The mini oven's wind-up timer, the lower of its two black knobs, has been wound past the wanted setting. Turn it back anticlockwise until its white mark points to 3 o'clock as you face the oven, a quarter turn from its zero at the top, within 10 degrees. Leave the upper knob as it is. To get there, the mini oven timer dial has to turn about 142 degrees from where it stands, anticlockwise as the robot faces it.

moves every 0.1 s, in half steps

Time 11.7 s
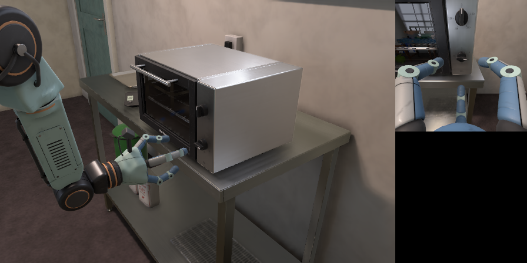C526 R489601424582500558550550429075t500454646i540523647m460523646e435521357

done
